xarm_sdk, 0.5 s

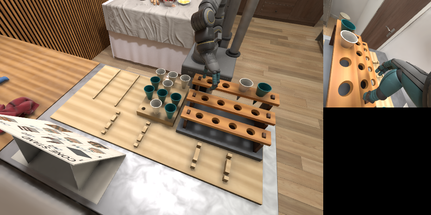R 439 81 219, 0 1 -100, 76 65 1, 58, tips 13 4 105, 17 74 105, 3 74 106. Base. Camera 955 96 636, -59 -24 -77, -39 92 1
arm.set_servo_cartesian([438.8, 81.1, 218.8, 179.7, -0.2, 130.3])
arm.set_gripper_position(609)
arm.move_thumb(13.0, 3.8, 104.7)
arm.move_index(17.4, 74.0, 105.3)
arm.move_middle(3.1, 74.2, 105.5)
base.move(0.0, 0.0, 0.0)

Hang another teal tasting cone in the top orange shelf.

arm.set_servo_cartesian([466.3, -26.9, 172.2, 180.4, -0.1, 130.3])
arm.move_thumb(13.1, 3.9, 104.7)
arm.move_index(17.3, 74.1, 105.3)
arm.move_middle(3.1, 74.5, 105.5)
base.move(0.1, 0.0, 0.0)
